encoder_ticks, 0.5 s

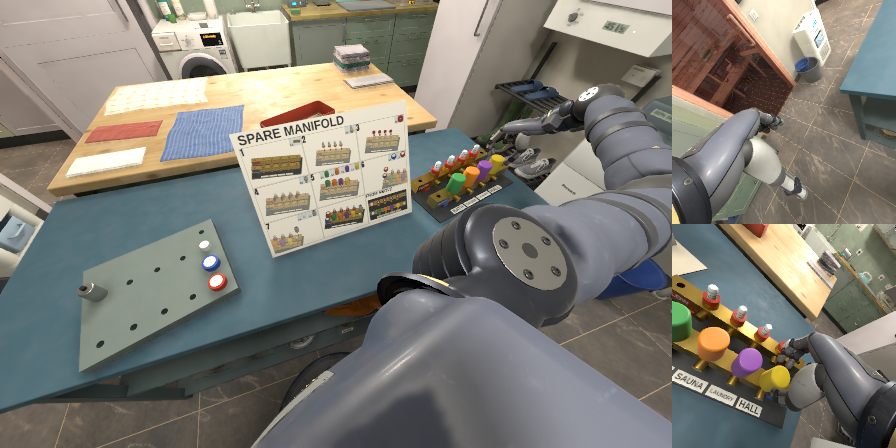R joints 103 120 -94 57 108 -68 -51, 158 -821 105, 0 0 -100, 96 -29 0, 39, tips 14 19 124, 25 74 125, 5 73 125, -10 43 56, -22 42 51. L joints 58 134 -56 123 96 -53 30, 297 557 239, 0 0 -100, -88 -48 0, 96, tips 15 12 123, 21 -106 124, 4 -106 125, -13 -107 122, -28 -104 102. Torso joints 681. Base. Head -45 52. Camera 102 -54 525, 43 -43 -79, -71 -70 0
3223,3410,984,2698,3278,1273,1472,39,14,19,124,25,74,125,5,73,125,-10,43,56,-22,42,51,2708,3574,1413,3449,3136,1446,2392,96,15,12,123,21,-106,124,4,-106,125,-13,-107,122,-28,-104,102,681,0,0,2048,1532,2645

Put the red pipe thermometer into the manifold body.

3166,3506,1067,2996,3264,1247,1591,50,15,13,124,24,80,125,6,80,125,-10,40,63,-21,39,57,2708,3574,1413,3449,3135,1446,2393,96,15,12,123,21,-106,124,4,-106,125,-12,-107,122,-28,-104,102,681,0,0,2048,1533,2645
